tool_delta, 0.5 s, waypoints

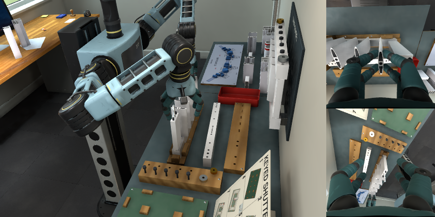R 6 516 748, -1 99 17, -100 0 -7, 69, tips 19 -43 131, 19 43 131, -19 43 131, -19 -43 131. L 58 629 1171, 1 100 0, 32 0 95, 3, tips 19 9 131, 19 -10 131, -19 -9 131, -19 11 130. Base. Camera 834, -6 56 83, 99 10 0

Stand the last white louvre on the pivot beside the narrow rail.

R500500500500500500501t500499499i500500500m500500500r500500500 L501500510500500501497t500484492i500525485m500523487r500476487 B500500500
